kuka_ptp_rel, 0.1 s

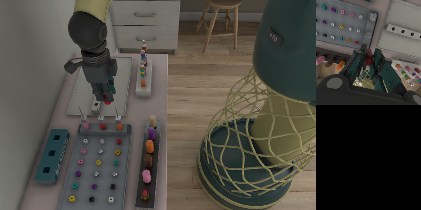R joints 133 12 28 108 -46 -42 74, 700 -76 213, -1 -1 -100, -42 -91 1, 19. Torso joints 672. Camera 716 446 796, -20 -57 -79, -94 34 0

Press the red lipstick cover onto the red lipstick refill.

PTP_REL {A1 -0.35, A2 -1.84, A3 1.22, A4 -0.63, A5 0.64, A6 -0.07, A7 1.39}
GRIP(0.0)
